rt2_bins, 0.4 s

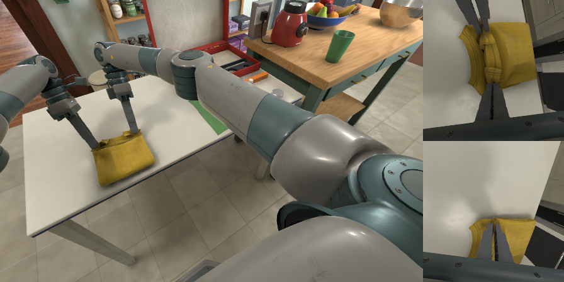R 691 -75 36, -47 12 -88, -89 -4 46, 6. L 698 66 36, -47 -10 -88, -88 8 46, 2. Base. Camera 122 -43 550, 54 -36 -76, -55 -83 0

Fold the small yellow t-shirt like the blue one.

0 134 128 133 128 104 124 207 134 129 133 127 103 131 202 128 128 128
